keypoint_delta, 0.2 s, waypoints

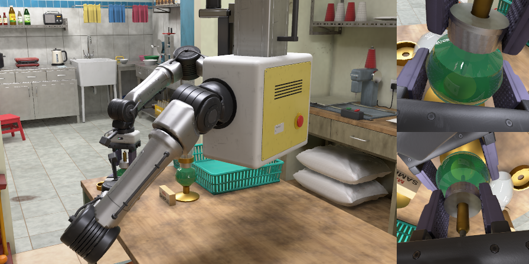R -244 450 1368, 0 100 0, -97 0 26, 39. L -244 513 1368, 5 7 100, 100 0 -5, 75. Base. Camera 1400, 0 25 97, 100 0 0

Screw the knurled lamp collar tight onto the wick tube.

R500502500513500495486500505 L499500499493500501507500500 B500500500
